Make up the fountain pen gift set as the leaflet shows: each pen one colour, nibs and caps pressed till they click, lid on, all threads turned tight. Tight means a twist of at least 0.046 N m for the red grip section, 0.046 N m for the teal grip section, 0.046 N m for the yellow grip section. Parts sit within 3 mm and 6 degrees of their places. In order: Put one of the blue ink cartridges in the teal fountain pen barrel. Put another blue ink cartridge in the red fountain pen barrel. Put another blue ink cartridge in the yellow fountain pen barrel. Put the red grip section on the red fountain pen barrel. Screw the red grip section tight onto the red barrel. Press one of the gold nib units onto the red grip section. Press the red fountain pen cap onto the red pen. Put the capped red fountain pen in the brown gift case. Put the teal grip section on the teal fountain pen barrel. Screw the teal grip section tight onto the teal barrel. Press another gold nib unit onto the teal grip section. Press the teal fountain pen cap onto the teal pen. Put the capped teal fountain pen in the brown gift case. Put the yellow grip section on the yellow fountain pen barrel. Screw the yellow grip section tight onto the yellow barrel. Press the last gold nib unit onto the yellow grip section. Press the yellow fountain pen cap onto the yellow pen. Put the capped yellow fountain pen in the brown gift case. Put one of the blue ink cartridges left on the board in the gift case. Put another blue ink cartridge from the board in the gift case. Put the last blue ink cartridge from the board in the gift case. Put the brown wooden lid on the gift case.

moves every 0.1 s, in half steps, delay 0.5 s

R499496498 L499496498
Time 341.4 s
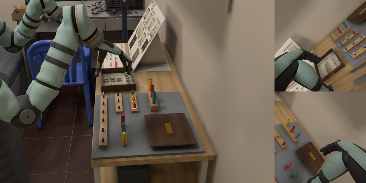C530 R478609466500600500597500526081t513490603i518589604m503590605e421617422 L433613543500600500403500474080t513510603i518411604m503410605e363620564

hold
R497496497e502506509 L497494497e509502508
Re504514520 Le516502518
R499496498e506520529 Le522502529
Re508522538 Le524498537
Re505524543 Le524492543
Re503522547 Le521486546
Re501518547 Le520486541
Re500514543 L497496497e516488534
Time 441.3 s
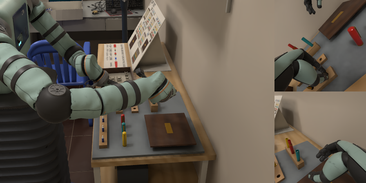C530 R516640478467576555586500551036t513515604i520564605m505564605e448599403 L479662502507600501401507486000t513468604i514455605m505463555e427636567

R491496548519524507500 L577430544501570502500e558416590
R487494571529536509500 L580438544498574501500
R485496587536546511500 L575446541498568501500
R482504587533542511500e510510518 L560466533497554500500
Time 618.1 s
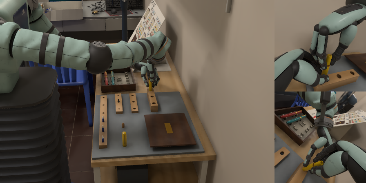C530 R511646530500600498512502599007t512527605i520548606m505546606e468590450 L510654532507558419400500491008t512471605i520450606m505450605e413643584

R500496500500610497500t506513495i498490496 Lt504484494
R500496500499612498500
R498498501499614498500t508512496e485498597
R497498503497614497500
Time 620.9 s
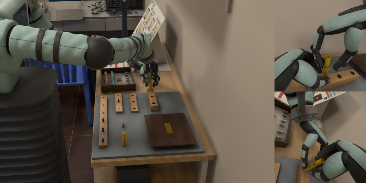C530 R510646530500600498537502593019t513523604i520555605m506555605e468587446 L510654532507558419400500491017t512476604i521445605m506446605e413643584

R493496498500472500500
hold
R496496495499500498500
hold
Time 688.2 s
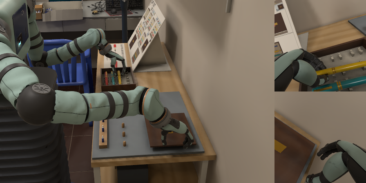C530 R526657439499598517600502495050t513508605i520570605m505571606e442595394 L475665578506590456409487461010t513471604i520449605m506448604e382650588

Lt500501500i500498500m500498500
Lt500502500i500497500m500497500
Lt500502500i500496500m500496501
Lt500503500m500495501
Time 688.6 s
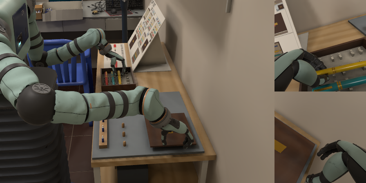C530 R526657439499598517600502495050t513508605i520570605m505571606e442595394 L475665578506590456409487461010t513471604i520450605m506448604e382650588

Lt500502500
Lm500495501
Lm500495501
Lm500495501
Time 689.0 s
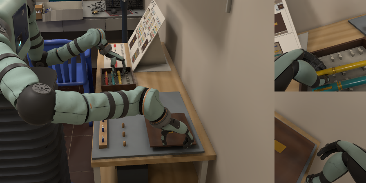C530 R526657439499598517600502495050t513508605i520570605m505571606e442595394 L475665578506590456409487461013t512474604i520447605m506448604e382650588

L501500502m500494501
L501502502498500501500
Lm500494501
L500500503
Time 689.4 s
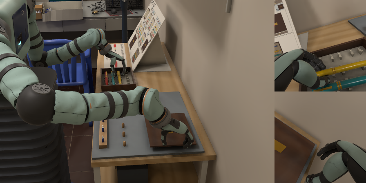C530 R526657438499598517600502495050t513508605i520570605m505571606e442595394 L475665578506590456409487461017t512476604i520445605m506446604e382650588

L501498502m500494502
L501492502
L500486503m500494502
L498478501
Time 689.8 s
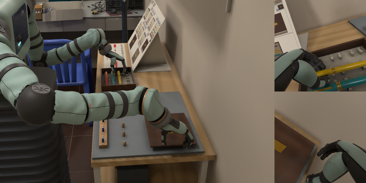C530 R526657438499598517600502495050t513508605i520570605m505571606e442595394 L475665578506589456409487461018t512476604i520445605m506445604e382650588

L497472500m500498500
L497466500t500501500i500499500m500504499
L498460501m500505499
L498462501
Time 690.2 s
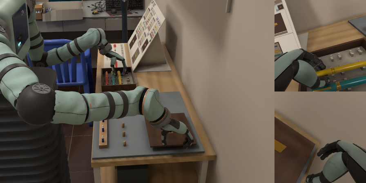C530 R526657439498598517600502495050t513508605i520570605m505571606e442595394 L475664578506589456409487461020t512476604i520445605m506442605e383650588

Lt500501500m500502500
L498492501
hold
L497498500
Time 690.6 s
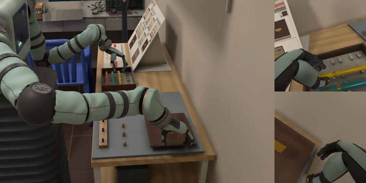C530 R526657439499598517600502495050t513508605i520570605m505571606e442595394 L475658578506589455409486461021t512476604i520445605m506441605e386649590

L498492494502502499500
L496474483508508493500
L494456471512514490500
L495442460515518487500
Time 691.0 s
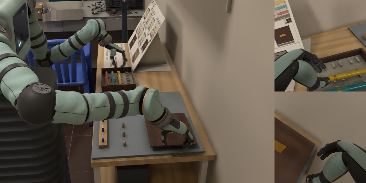C530 R526657439499598517600502495050t513508605i520570605m505571606e442595394 L475654578506589455409486461020t512477604i520444605m506444605e387649591

L494436456518520484500
L493440458517520486500e530496498
L494448466514518488500
L495460473511514491500
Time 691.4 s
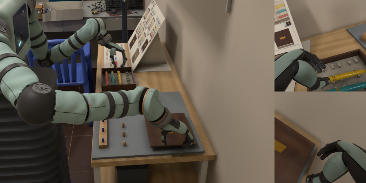C530 R526657439499598517600502495050t513508605i520570605m505571606e442595394 L475650575507591459407491464021t512477604i520444605m506444605e388649591

L496472483506508495500
L496484493503504497500
hold
hold
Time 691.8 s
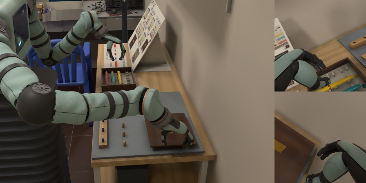C530 R526657438499598517600502495050t513508605i520570605m505571606e442595394 L474638566512594469403505478021t512477604i520444605m506444605e394648591

hold
Lt500503501i500496501m500502499
Lt500511502i499486502m499511491
Lt500523501i497475501m499518477
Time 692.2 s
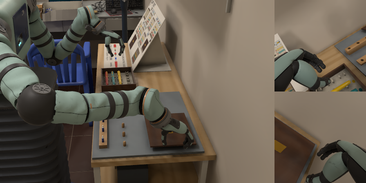C530 R526657439499598517600502495050t513508605i520570605m505571606e442595394 L473633563514595473402510484021t512477604i520444605m506444605e397647591

Lt501528498i495473498m499518467
Lt501524497i495480497m501508469
Li496490497m501502482
Lm501501492
Lm500500495
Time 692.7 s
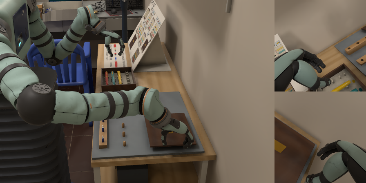C530 R526657438499598517600502495050t513508605i520570605m505571606e442595394 L473633563514595473402510484027t512483606i519436607m505450600e397647591

Li499499500
L499498498t500498500i499505501
L504498483506508495500t500493501i500512501
L512500461515518487500t500488501i500512501
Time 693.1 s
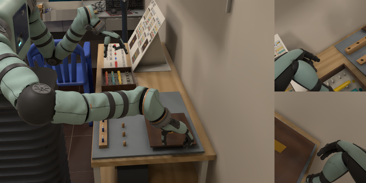C530 R526657439499598517600502495050t513508605i520570605m505571606e442595394 L473633563514595473402510484059t513510603i514412604m505463566e397647591

L510502438524528479500t500485501i500510500
L505504417533538474500t500487500i500509499
L496504400538544470500t500488500i500512500
L487506393539548466500t500487500i500512500
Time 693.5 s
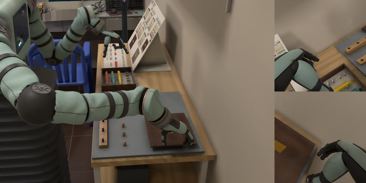C530 R526657439499598517600502495050t513508605i520570605m505571606e442595394 L474633563514595474402511485058t513510603i513414605m505463562e397647591

L474508393541550465500t500488500i500512500
L466510395543552464500t500490500i500510500
L461516399542552466500t500492500i500505500
L459520403542552466500t500498500i500504500e540482510
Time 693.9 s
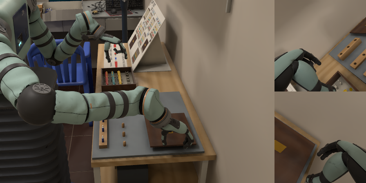C530 R526657438498598517600502495050t513508605i520570605m505571606e442595394 L476634547526596490405527512036t513494604i513428605m505463562e399647590

L463520405542552466500t500497500e551478504
L466522405542550466500t500498499i500504499e559476492
L471522404542550466500t500499500i500501500
L473522404542552466500t500498499i500503499
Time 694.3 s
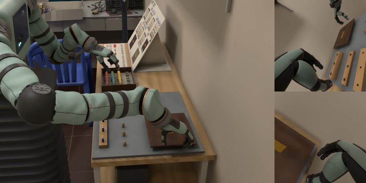C530 R526657438499598517600502495050t513508605i520570605m505571606e442595394 L471637524551586506427539556016t513481605i513442605m505463562e404645591

L477520409539548469500t500493498i501508498m500500498
L479522418536544472500t499500500i499500500m500500501
L493532440527532479500t500496499i500503499m500500499e553466470
L510544465515520490500t499503501i499495501m500500501
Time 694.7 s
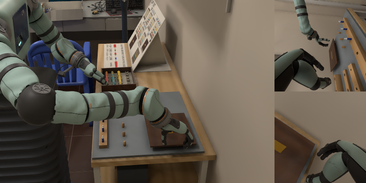C530 R526657438499598517600502495050t513508605i520570605m505571606e442594394 L464641503574566508465529589011t513478604i513445605m505463562e416640588

L514544485507510496500t500502501
L513536497502504499500
L508518501
hold
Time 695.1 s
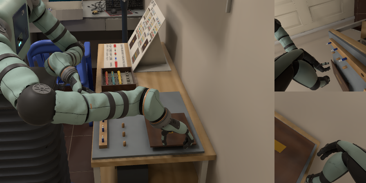C530 R526657438499598517600502495050t513508605i520570605m505571606e442594394 L460646483589546496502505600006t513475603i513449604m505463562e428634579

hold
L503504503
L505510503
L503512503
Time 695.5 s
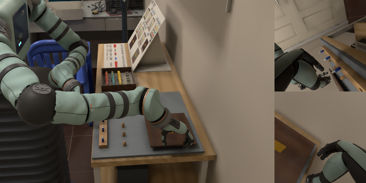C530 R526657438498598517600502495050t513508605i520570605m505571606e442594394 L463655479590542493508500600010t513477604i513446605m505463562e430633578

L503512503
L503512503
L501510502
L500506500
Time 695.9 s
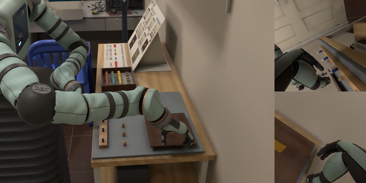C530 R526657438499598517600502495050t513508605i520570605m505571606e442594394 L464657479590543493508500600010t513477604i513445605m505463562e430633579

L500504500
hold
L498498501
hold
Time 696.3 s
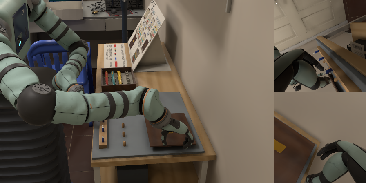C530 R526657438499598517600502495050t513508605i520570605m505571606e442594394 L465660480590543493508500600010t513477604i513445605m505463562e429633579

hold
Lt500497500i500501500
Lt500495500i500503500
Lt500495500
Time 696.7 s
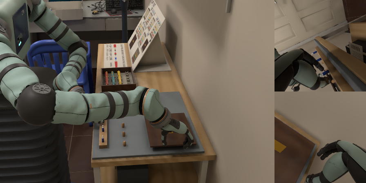C530 R526657438499598517600502495050t513508605i520570605m505571606e442594394 L465661479590543493508500600010t513477604i513445605m505463562e429633578

Lt500495500i500504500
Lt500496500i500504500
Lt500496500
Lt500496500i501504500
Lt500496500i501504500
Lt500498500i500503500
Lt500496499i500503499
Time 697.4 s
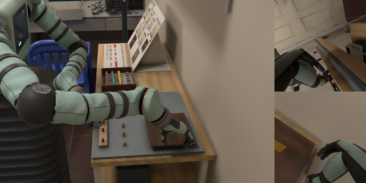C530 R526657438499598517600502495050t513508605i520570605m505571606e442594394 L465661479590543493508500600003t513471604i513449605m505463562e429633578

Lt501492497i501507497m500500498
Lt501489496i502510496m500500497
hold
Lt501489496i502510496m500500497
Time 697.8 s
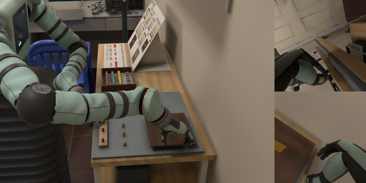C530 R526657438499598517600502495050t513508605i520570605m505571606e442594394 L465661479590543493508500600000t513469605i514452606m505463562e429633578

hold
Lm500500497
hold
L498494501
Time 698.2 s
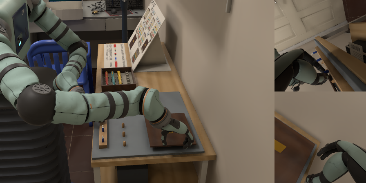C530 R526657438499598517600502495050t513508605i520570605m505571606e442594394 L465661479590543493508500600000t513467604i514453605m505463560e429633578

L497472503m500500498
L498448507498498501500e517486504
L506438529489484509500e503494516
L514438554479470518500m500500498e480512525
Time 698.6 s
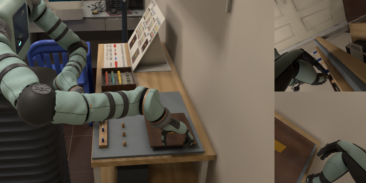C530 R526657438499598517600502495050t513508605i520570605m505571606e442594394 L465661479590543493508500600000t513467604i514453605m505463557e429633578

L522456578470456526500e454528532
L527474596464446531500e437538531
L529480602463440534500e433538523
L530482603462440535500e437534512
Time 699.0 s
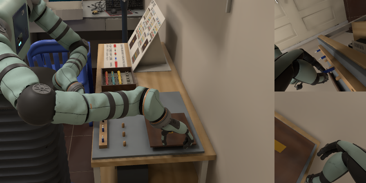C530 R526657438498598517600502495050t513508605i520570605m505571606e442595394 L466654481590544494506502600000t513467604i514453605m505463555e430632580

L530486606462440535500e441530505
L530490606462440535500e448528495
L531494607462440535500e456524485
L531500607463440534500t503490497m500499499e465520477
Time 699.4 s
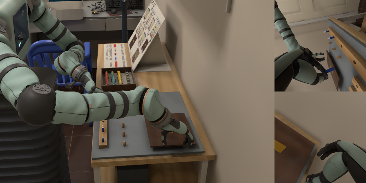C530 R526657438499598517600502495050t513508605i520570605m505571606e442594394 L471646499576564510469522593000t513467604i514453605m505463553e419639587

L530504609465440536500e477518470
L530506609463440537500e490512464
L528506603463442534500e508502482
L524510593468448530500e520492502
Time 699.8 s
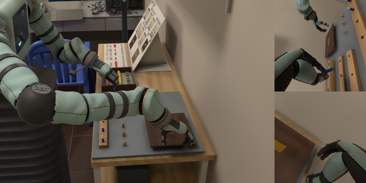C530 R526657438499598517600502495050t513508605i520570605m505571606e442595394 L478645522548586516426529561000t513467604i514453605m505463553e407645588

L520524572477462522500
L512540548486476515500
L502544524495486507500
L498536507t500491497i500508497
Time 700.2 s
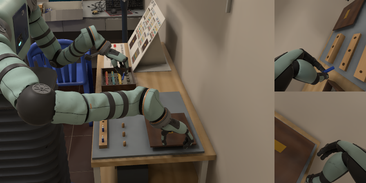C530 R526657438499598517600502495050t513508605i520570605m505571606e442595394 L484646545516599503402515515000t514467604i514453605m505462553e405647583

L497520500t500493497i500507498
L498504501t500496498i500504499m500501501
Lm500501502
Lm500501503
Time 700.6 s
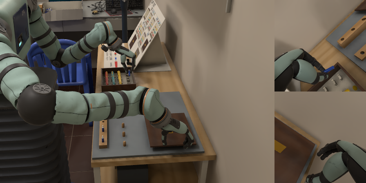C530 R526657439498598517600502495050t513508605i520570605m505571606e442595394 L488653558501599490401500489000t514467604i514453605m505462553e404647584

L497500500499500498500t500496499
L493512501501504489500
L489526502504506480500
L489524502503504485500
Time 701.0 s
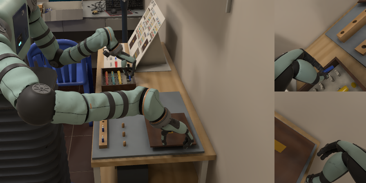C530 R526657438499598517600502495050t513508605i520570605m505571606e442595394 L488657558501600490401500488000t514467604i513452605m505462553e403647585

L493514501t500495499i501506498
L498506501t500496499i501505498
hold
Lt500495498i501505498
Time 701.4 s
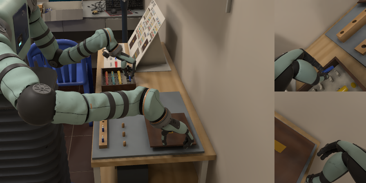C530 R526657438498598517600502495050t513508605i520570605m505571606e442595394 L487660558506599491401506490000t514467604i513452605m505463555e398648588

Lt500494498i501506498
Lt500495499i501505499
Lt500498500i500502500
Lt500501500i500499500
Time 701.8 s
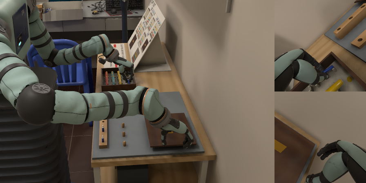C530 R526657438499598517600502495050t513508605i520570605m505571606e442595394 L487663558511599492401510491000t514467604i513452605m505463555e396648589

Lt500502500i500498500
Lt500502500i500498500
Lt500502500i500497500
Lt500502500
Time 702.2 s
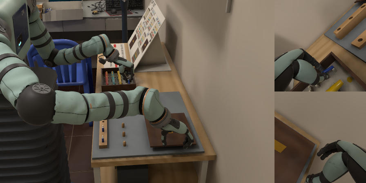C530 R526657438499598517600502495050t513508605i520570605m505571606e442595394 L487663558511599492401510491000t514467605i514452605m505463556e396648589

Li499498500
hold
hold
hold
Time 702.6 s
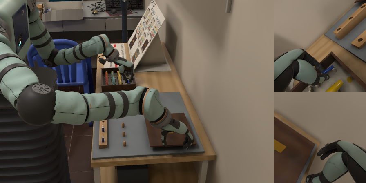C530 R526657438499598517600502495050t513508605i520570605m505571606e442595394 L487663558511599492401510491000t514469605i514451605m505463556e396648589

Li500498500
L498496501
L498490501
L498480501
L498464501t500502500i500501500m500500502
L497450497502502499500
L492438478508510493500t499502500
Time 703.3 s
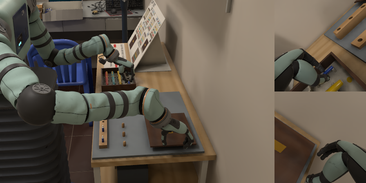C530 R526657438499598517600502495050t513508605i520570605m505571606e442595394 L487663558511599492401510491002t514471605i513449605m505463556e396648589

L488434455515520487500m500500502
L479450423524532479500e521494500
L472470397533544474500m500500502e516492507
L469480387536550472500i500500501m500500502e521490503
